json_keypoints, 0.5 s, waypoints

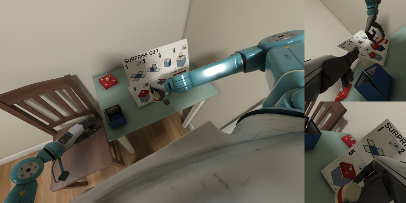R 423 -229 122, 7 2 -100, 96 27 7, 26, tips 15 18 124, 15 73 125, 6 45 63. L 394 126 115, 28 -41 -86, -50 71 -50, 0, tips 64 -96 80, 22 -62 93, 5 -63 98. Base. Camera 111 -33 627, 48 -26 -84, -48 -88 0
{"right": {"points": [414.6, -231.4, 242.0, 400.5, -235.7, 120.7, 444.7, -223.1, 123.9], "thumb": [15.3, 18.0, 124.5], "index": [15.5, 73.5, 125.2], "middle": [6.1, 44.6, 62.7]}, "left": {"points": [360.0, 176.1, 218.7, 389.0, 133.4, 109.9, 399.0, 119.3, 119.9], "thumb": [64.4, -95.6, 79.8], "index": [22.4, -62.1, 92.5], "middle": [4.9, -63.2, 97.6]}, "base": [0.0, 0.0, 0.000]}

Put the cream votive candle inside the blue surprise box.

{"right": {"points": [440.5, -44.0, 262.5, 435.1, -48.0, 141.7, 460.0, -30.2, 143.9], "thumb": [16.4, 32.3, 122.3], "index": [16.9, 59.8, 122.3], "middle": [6.2, 44.7, 62.7]}, "left": {"points": [359.9, 176.2, 218.8, 388.9, 133.5, 110.0, 398.9, 119.4, 120.1], "thumb": [64.7, -95.3, 80.0], "index": [22.4, -62.5, 92.2], "middle": [4.9, -63.2, 98.2]}}
